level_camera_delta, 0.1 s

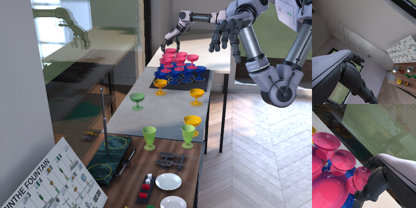R 87 613 2021, 0 100 0, -100 0 -6, 65, tips 15 9 124, 24 89 125, 5 89 125, -12 43 56, -28 40 51. L 197 286 908, -12 81 -57, 70 48 54, 96, tips 15 12 123, 26 -105 124, 5 -106 125, -16 -106 122, -40 -102 103. Base. Camera 762, -1 44 90, 100 1 0

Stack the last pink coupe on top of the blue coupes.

R501508497500501500501t500499500i500501500m500501500r500500500l500499500 B500500500
